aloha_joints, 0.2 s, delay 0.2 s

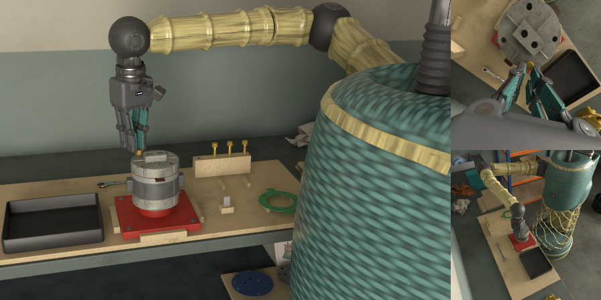R joints 105 29 84 103 103 89 -107, 703 9 183, 1 0 -100, 0 100 0, 12. Torso joints 552. Base. Camera -247 658 642, 66 -65 -38, -69 -72 3
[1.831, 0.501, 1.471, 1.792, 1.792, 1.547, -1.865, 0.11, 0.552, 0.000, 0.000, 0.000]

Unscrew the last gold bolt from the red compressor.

[1.794, 0.481, 1.522, 1.796, 1.770, 1.574, -2.692, 0.06, 0.551, 0.000, 0.000, 0.000]
